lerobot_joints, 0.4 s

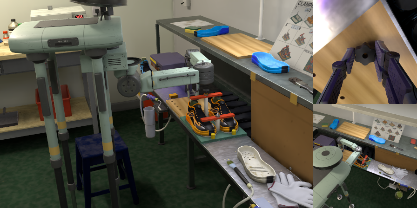R joints 3 92 -91 96 -88 89 29, 602 380 42, 0 0 -100, 90 -44 0, 34. Torso joints 613. Base. Camera 209 -1671 859, 8 92 -38, 99 -10 -5
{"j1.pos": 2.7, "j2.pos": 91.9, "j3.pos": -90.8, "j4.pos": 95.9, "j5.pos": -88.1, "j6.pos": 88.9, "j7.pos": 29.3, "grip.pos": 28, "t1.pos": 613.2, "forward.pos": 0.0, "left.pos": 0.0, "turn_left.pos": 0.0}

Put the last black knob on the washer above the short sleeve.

{"j1.pos": 8.3, "j2.pos": 94.5, "j3.pos": -87.5, "j4.pos": 102.0, "j5.pos": -85.1, "j6.pos": 91.3, "j7.pos": 21.1, "grip.pos": 20, "t1.pos": 613.2, "forward.pos": 0.0, "left.pos": 0.0, "turn_left.pos": 0.0}
